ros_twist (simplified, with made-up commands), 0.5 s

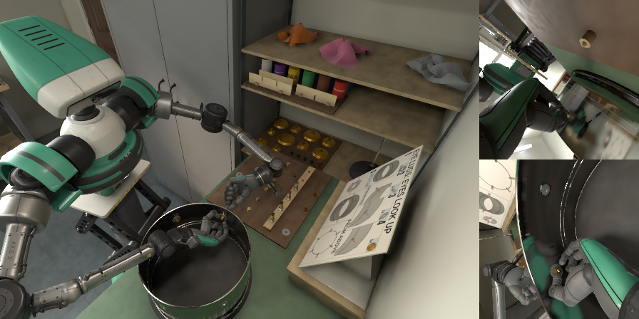R 451 -27 111, 15 99 -1, 58 -9 -81, 10, tips 18 29 106, 17 65 108, 7 43 74, -10 40 66, -22 40 60. L 457 14 115, -16 -99 -1, 90 -14 41, 0, tips 15 -38 124, 16 -52 126, 6 -45 63, -10 -43 56, -22 -42 51. Base. Camera 664 -486 833, -24 70 -68, 95 32 0

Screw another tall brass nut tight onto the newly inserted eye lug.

right_twist: {linear: {x: -0.002, y: -0.001, z: -0.001}, angular: {x: -0.01, y: -0.08, z: 0.00}}
right_gripper: {position: 0.004}
right_thumb: {thumb_x: 0.000, thumb_y: 0.010, thumb_z: 0.000}
right_index: {index_x: 0.002, index_y: -0.010, index_z: 0.000}
right_middle: {middle_x: 0.000, middle_y: 0.000, middle_z: 0.000}
right_ring: {ring_x: 0.000, ring_y: 0.000, ring_z: 0.000}
right_little: {little_x: 0.000, little_y: 0.000, little_z: 0.000}
left_twist: {linear: {x: 0.000, y: 0.000, z: -0.001}, angular: {x: 0.00, y: -0.01, z: 0.00}}
left_gripper: {position: 0.000}
left_thumb: {thumb_x: 0.000, thumb_y: 0.000, thumb_z: 0.000}
left_index: {index_x: 0.000, index_y: 0.000, index_z: 0.000}
left_middle: {middle_x: 0.000, middle_y: 0.000, middle_z: 0.000}
left_ring: {ring_x: 0.000, ring_y: 0.000, ring_z: 0.000}
left_little: {little_x: 0.000, little_y: 0.000, little_z: 0.000}
cmd_vel: {linear: {x: 0.000, y: 0.000}, angular: {z: 0.000}}
